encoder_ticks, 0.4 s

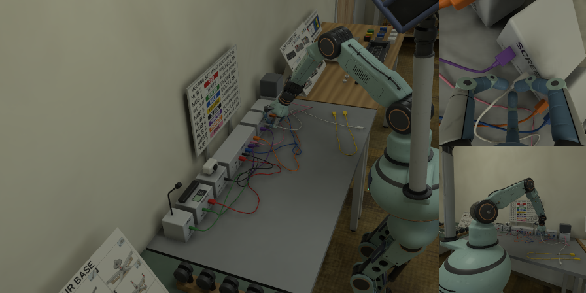R joints 28 51 87 53 20 -11, 596 -265 844, 45 2 -89, 39 -90 18, 14, tips 0 -16 133, 10 6 131, -14 8 132. Torso joints 303. Base. Camera -65 1486 1977, 40 -73 -55, -90 -42 -9
2368,2633,3042,2653,2273,1919,14,0,-16,133,10,6,131,-14,8,132,303,0,0,2048

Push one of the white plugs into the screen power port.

2371,2612,3061,2633,2274,1942,31,0,-20,133,26,15,134,-17,10,132,303,0,0,2048
